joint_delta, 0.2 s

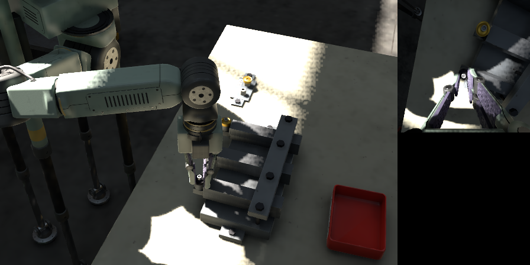R joints 68 111 -76 112 -65 95 -89, 648 -53 89, 0 0 -100, 69 72 0, 16. Torso joints 583. Base. Camera 1134 -553 895, -50 51 -70, 72 70 0

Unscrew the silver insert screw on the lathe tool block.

R505500501504502500799500 B500500500
